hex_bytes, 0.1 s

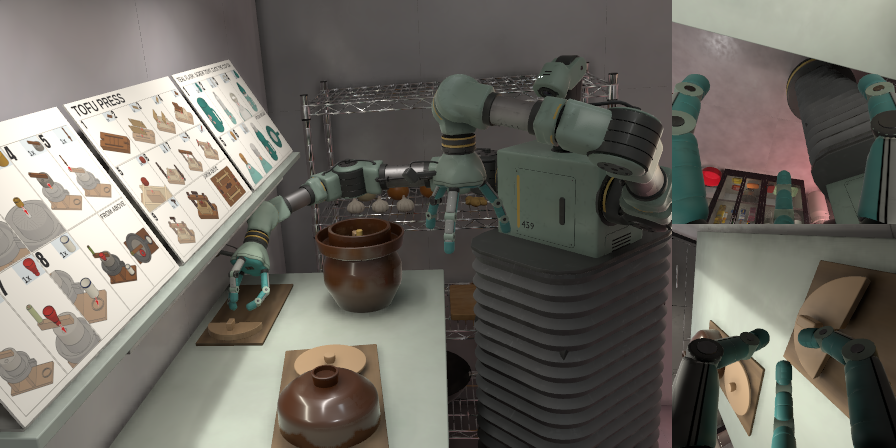R -277 621 1438, -22 63 -75, 28 77 57, 33, tips 0 -25 147, 22 12 146, -21 12 147. L 197 402 1176, 0 100 0, -58 0 82, 142, tips 0 82 147, 71 -41 147, -71 -41 147. Base. Camera 1524, -3 30 95, 100 8 0

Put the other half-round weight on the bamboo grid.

8408048297A47E0783C35800800800800800800800800800800800800800800800000800800800800800800800800800800800800
